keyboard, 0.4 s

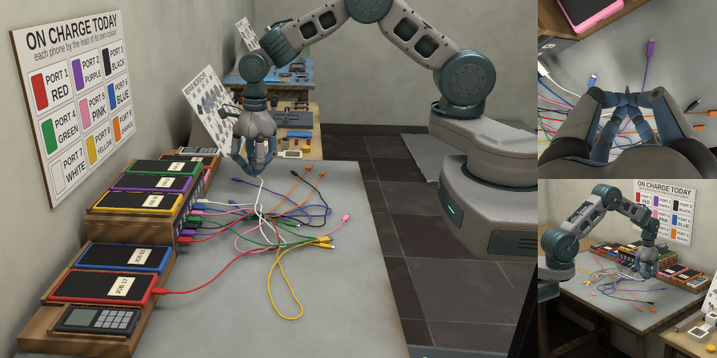R -35 462 1046, -1 100 -4, 96 2 28, 2, tips 0 -12 155, 12 0 155, 0 9 154, -9 0 154. Base. Camera 530, 0 42 91, 100 0 0

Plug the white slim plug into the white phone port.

> w7 x2
